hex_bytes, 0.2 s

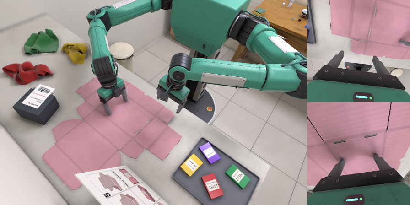R -120 720 528, 19 97 -16, 64 0 77, 92. L 104 636 487, -5 100 5, -77 -7 63, 92. Base. Camera 737, 5 79 61, 100 -6 0

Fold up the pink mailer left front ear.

80080080080080080029E7F48049A68028067E429E800800800
